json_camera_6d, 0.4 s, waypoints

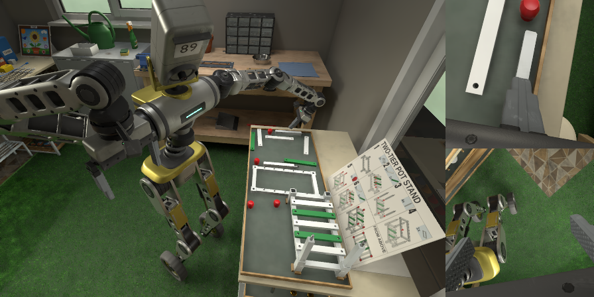R -192 58 501, 1 76 66, -62 52 -59, 110. L 394 -126 1329, -49 62 62, 13 -65 75, 0. Base. Camera 844, -1 -76 -66
{"right": {"position": [-0.192, 0.058, 0.501], "rotation": [0.782, 0.403, -0.476, -0.624, 0.517, -0.586], "gripper": 0.110}, "left": {"position": [0.394, -0.126, 1.329], "rotation": [-0.862, -0.447, -0.240, 0.127, -0.649, 0.750], "gripper": 0.000}, "base": [0.000, 0.000, 0.000]}

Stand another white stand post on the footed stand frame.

{"right": {"position": [-0.192, 0.058, 0.501], "rotation": [0.782, 0.404, -0.476, -0.624, 0.516, -0.587], "gripper": 0.110}, "left": {"position": [0.387, -0.105, 1.347], "rotation": [-0.863, -0.445, -0.240, 0.128, -0.650, 0.749], "gripper": 0.000}, "base": [0.000, 0.000, 0.000]}
